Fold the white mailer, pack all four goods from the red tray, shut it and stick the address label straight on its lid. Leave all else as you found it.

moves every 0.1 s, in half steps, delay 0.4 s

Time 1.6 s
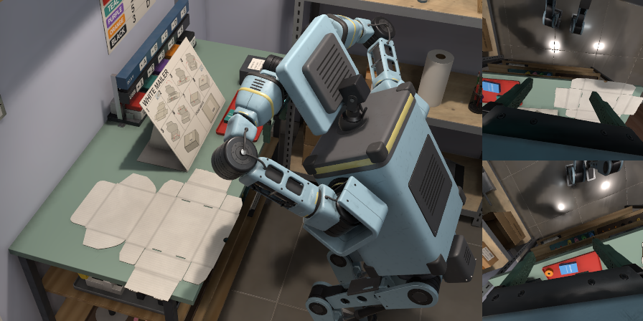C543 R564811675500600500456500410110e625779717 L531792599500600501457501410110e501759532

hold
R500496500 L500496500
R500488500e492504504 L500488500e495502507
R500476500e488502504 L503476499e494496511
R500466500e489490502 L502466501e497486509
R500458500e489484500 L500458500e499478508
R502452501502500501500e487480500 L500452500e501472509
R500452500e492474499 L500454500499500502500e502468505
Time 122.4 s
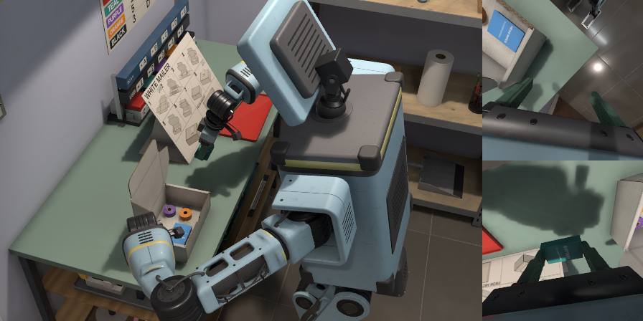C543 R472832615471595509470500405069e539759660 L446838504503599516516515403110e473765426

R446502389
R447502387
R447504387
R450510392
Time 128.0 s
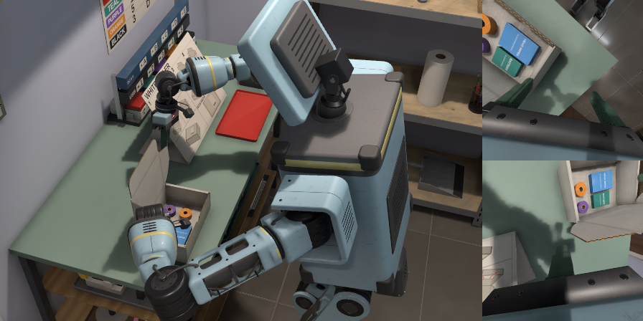C543 R443822609492594467474466410000e523764645 L449843516503599517515516403110e469770436

R532498475497500501500
R529498468494500511500
R528498459489498519500e536504534
R521500454490498526500
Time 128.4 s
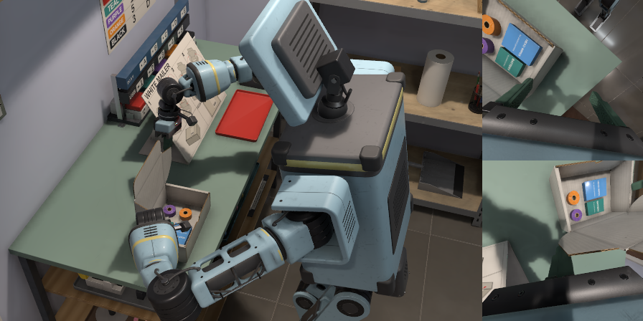C543 R448822601491594468473467409000e525764646 L449844516502598521515521403110e470771434

R511498453495498532500
R502498454500498534500
R495498456509500533500
R487504455521504529500
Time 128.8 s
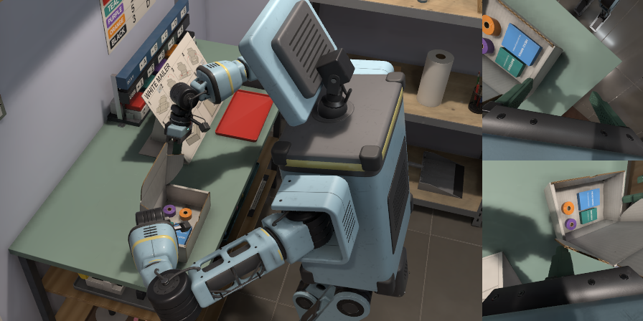C543 R454822595482591464477460411000e530765651 L449844516502598521515521403110e470771434

R478508449527506525500
R472506460522506521500
R467504480515504516500
R467502492512504509500
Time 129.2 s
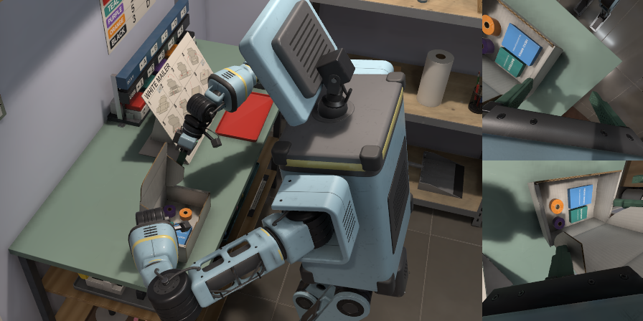C543 R454823584458586471487463408000e533766653 L449844516502598521515521403109e470770434

R468502499508504501500
R470500502506504500500
R473502503504502499500
R480502503
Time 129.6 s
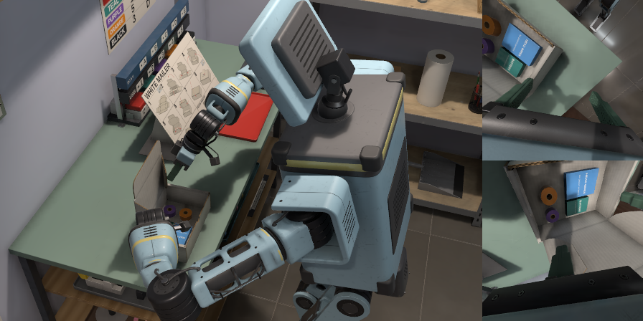C543 R448824578447583485488475404000e526767647 L449844516502598521515521403110e470771434

R485502505
R483500507
R487498502
R522486487
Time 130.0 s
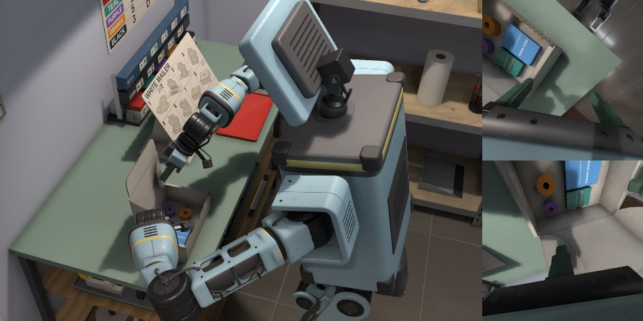C543 R444824578447584488486478403000e523766643 L449844516502598521515521403110e470771434

R561472471499504497500
R572454464496522492500
R562442463491540484500
R536426466489548477500e467456467
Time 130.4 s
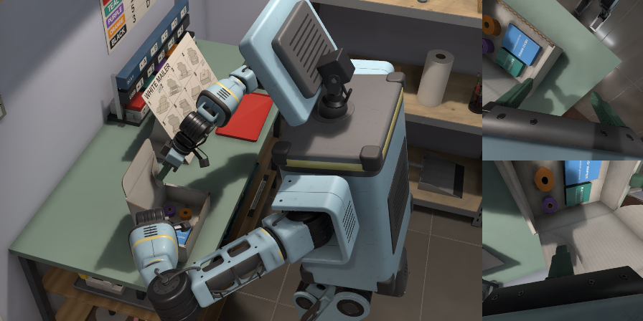C543 R445822578447584488486478404000e523766643 L449844516502598521515521403110e470770434

R508412473490550475500
R489404477489552477500
R480406480489552477540
R462412486491550478540
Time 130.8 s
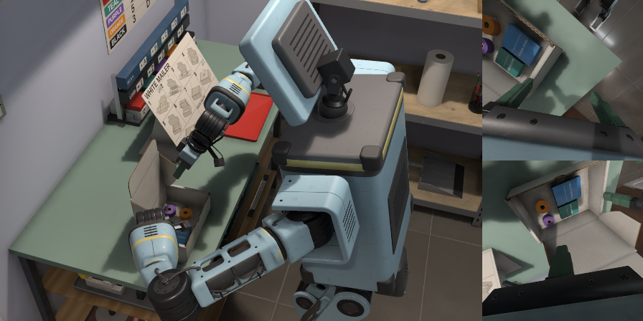C543 R458810570454589496461475411000e520760641 L449844516502598521515520403110e470771434

R447422494491550478540
R433450503490546480540
R425480513492540482540
R426496516493534485540
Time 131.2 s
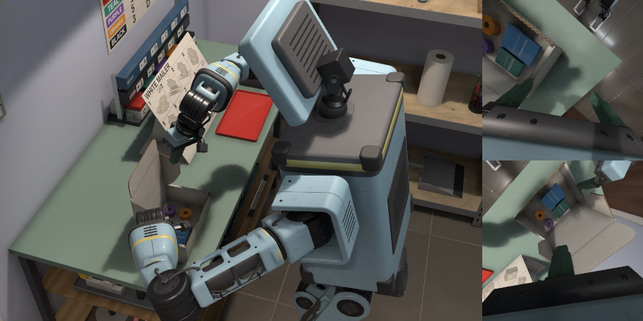C543 R454789565470595504426479436013e512748629 L449844516502598521515520403110e470771434

R435500515495526490540
R444504514496518492528
R446506514498516495500
R455506513499512497500
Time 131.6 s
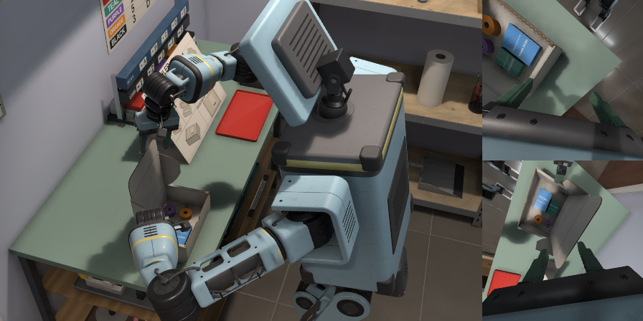C543 R440782567485599504408488463071e506743614 L449844516502598521515520403110e470771434

R476504508500506500500
R490504505
hold
hold
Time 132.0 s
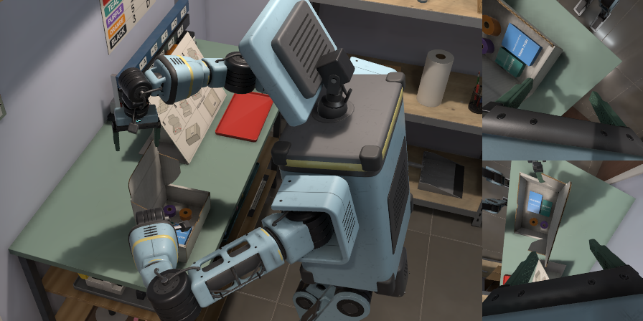C543 R430782569491600503403492475099e503742599 L449844516502598521515520403110e470771434

hold
hold
R494504504
R492504504
hold
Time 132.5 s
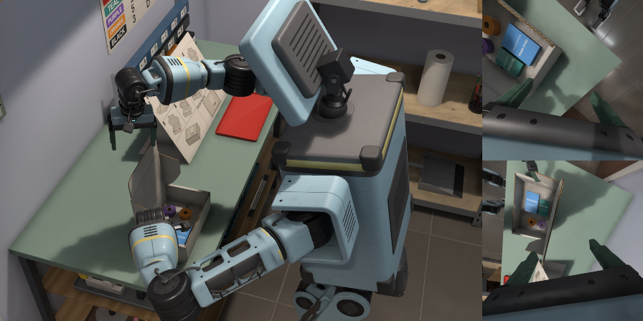C543 R429782569490599503403491476099e503742599 L449844516502598521515520403110e470771434

hold
R481514506
R468526512
R476530508
R490526503
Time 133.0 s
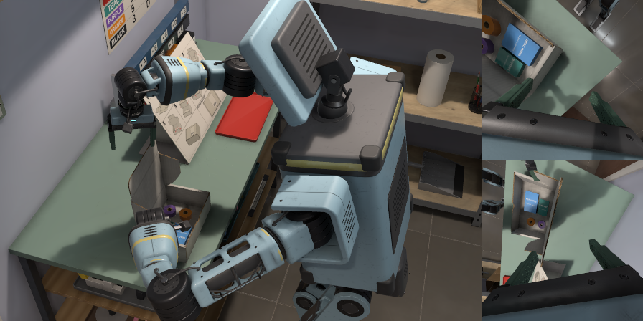C543 R428782570490599503403491476099e503742598 L449844516502598521515520403110e470771434

R509518499
R523514496
R525518494
R524522494498500499500
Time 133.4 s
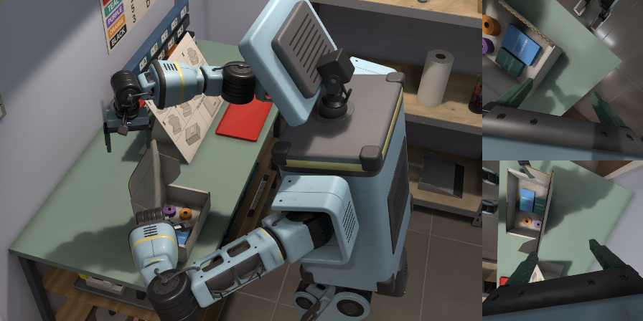C543 R424787571490600503403491476099e503743591 L449844516502598521515521403110e470771434

R531530492498498495500
R536540490498498495500
R533554491497500497500
R528566493495500496500
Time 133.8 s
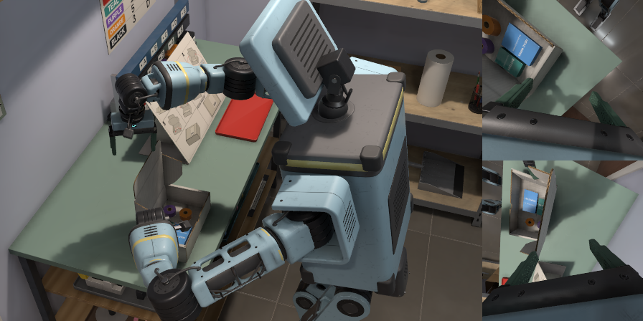C543 R429787570491600503403492476099e503744600 L449844516502598521515520403110e470770435

R519574494497500497500
R512564496497500497488 L502528494
R510554497
R508546496
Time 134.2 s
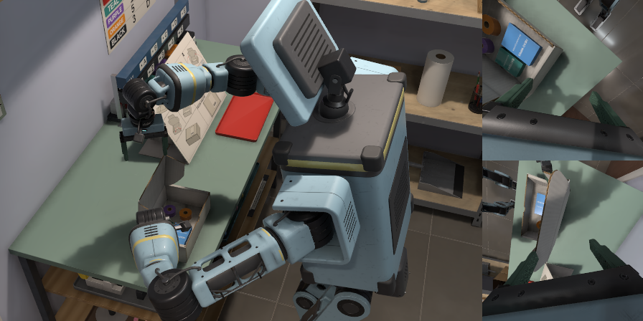C543 R438791567497600502403498476099e504748606 L449844516502598521515521403110e470771435

R503530497
hold
hold
hold
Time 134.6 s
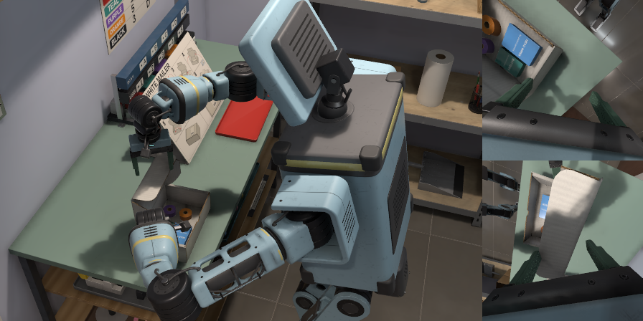C543 R443805566501600500403501476087e505757611 L449844516502598521515521403110e470771434

R515516495499500502482
R534528489499500502480
R545540487
R548550485499500502500
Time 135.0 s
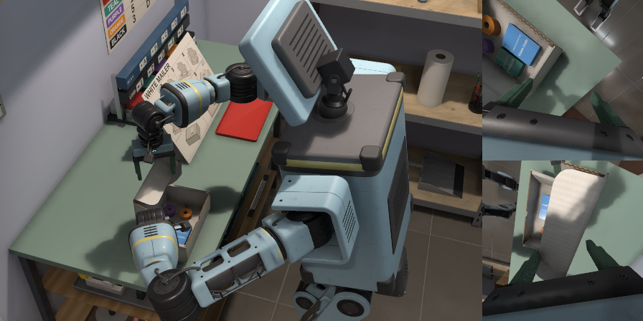C543 R443807566501600500403501476087e505757611 L449844516502598521515520403110e470771434

R550568484503500514504
R550578484508500526508
R541576487507500532500
R528572493509498533500
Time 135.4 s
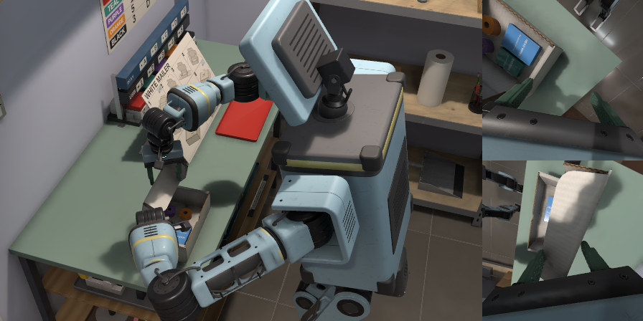C543 R451812563499600501403500476068e507760616 L449844516502598521515521403110e470770434

R518562496508498526500
R510550497507500517503
R504538499504500508500
R506528500502498501504
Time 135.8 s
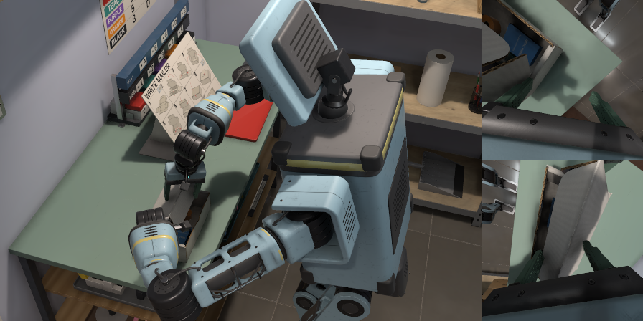C543 R462828560476597507406478475077e512769625 L449844516502598521515521403110e470771434

R520516497499498491500
R535506491497498484496
R531506492497498484500
R514512497498500487495
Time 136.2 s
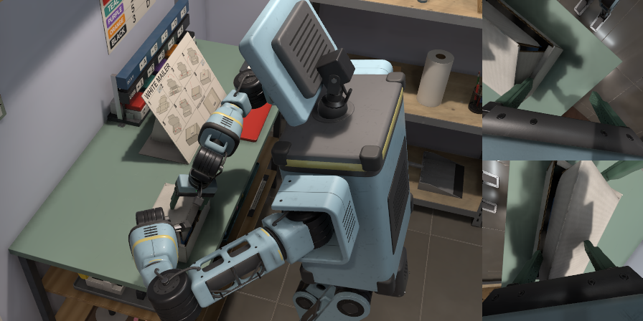C543 R464836560467594509408470475085e513773625 L449844516502598521515521403110e470771434

R503522499
R500528500
R497528501
R497522501
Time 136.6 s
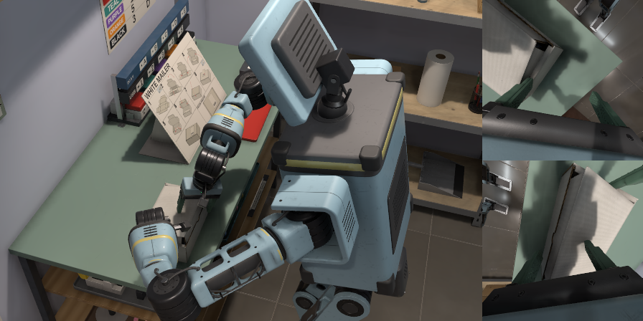C543 R469837558476597507406478475080e513774625 L449844517502598521515521403110e470771434

R496520501
R496520501
hold
hold
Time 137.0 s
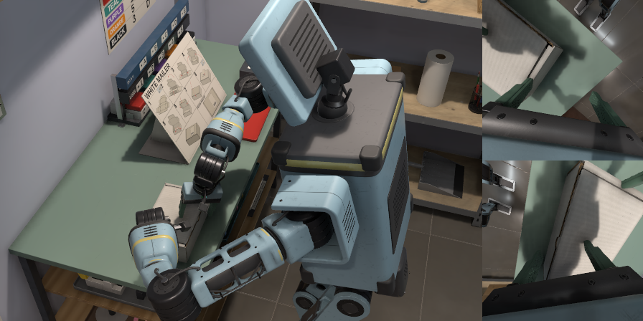C543 R470842558477597507405479475080e514776624 L449844517502598521515521403110e470771434

R497512501
hold
R499508502 L504526495
R504486501 L505508493
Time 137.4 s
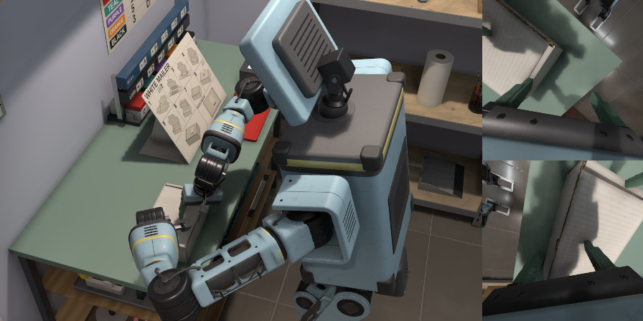C543 R470843558476597507406478475080e514777624 L449844517502598521515521403110e470770435

R512458502 L507490492
R514436503 L510472495
R521436507 L508456503494496500460
R532450535 L500464517494474498460e486480521
R540464566 L491476537492452497460
R543470581 L489482549492442497460
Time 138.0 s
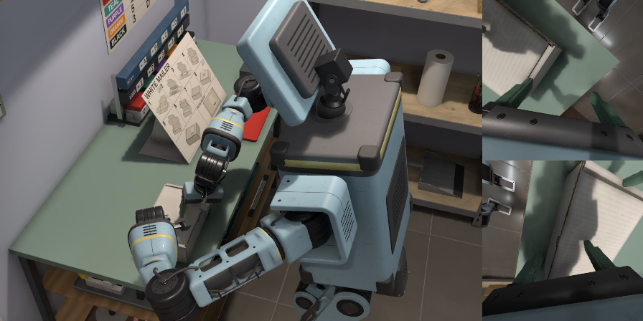C543 R471837558477597507405479475080e513773627 L450842516503598517516517403110e469769435

R542472577 L489480549492440499460
R528484546 L488480545492440499460
R510496514 L488480545494440498467
L487482547494440498500
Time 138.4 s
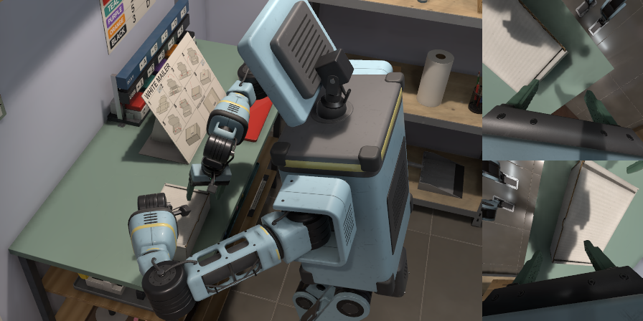C543 R479827568477597507405479475080e520768639 L449835521500599514539512409074e465767442

L487482547494440498500
L489482547494440498500
L491482543494444500500
L494488528496466501500
